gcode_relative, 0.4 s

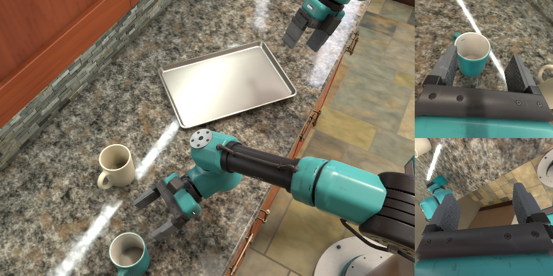R 581 -229 288, 35 33 -88, -69 -55 -47, 82. L 842 231 138, 69 67 -27, 69 -72 -2, 75. Camera 654 508 914, 12 -55 -83, -98 -22 0

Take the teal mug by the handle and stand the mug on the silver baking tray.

T2 G91 G1 X0.7 Y2.3 Z-12.6 A0.3 B-1.9 C13.5 S94.0
